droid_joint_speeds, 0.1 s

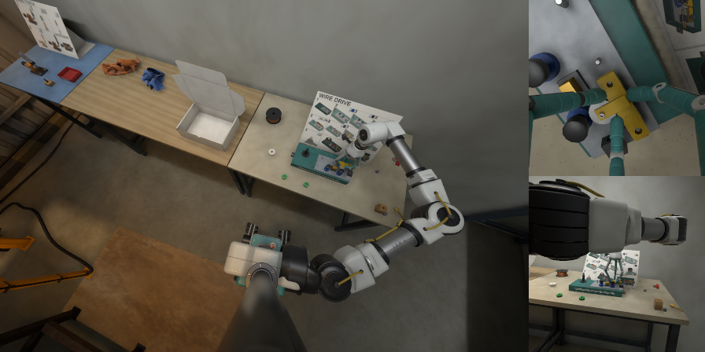R joints 105 57 -102 84 -85 88 -84, 588 -335 69, 0 -1 -100, 35 -94 1, 24, tips 0 -18 198, 16 9 199, -16 9 199. Torso joints 306. Base. Camera 105 -11 956, 35 9 -93, 21 -98 -1

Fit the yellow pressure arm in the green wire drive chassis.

[-0.03, 0.00, 0.00, 0.00, -0.02, -0.03, 0.00, 0.95, 0.000, 0.000, 0.000, 0.000, 0.000, 0.000, 0.000, 0.000, 0.000, 0.000, 0.000, 0.000, 0.00]
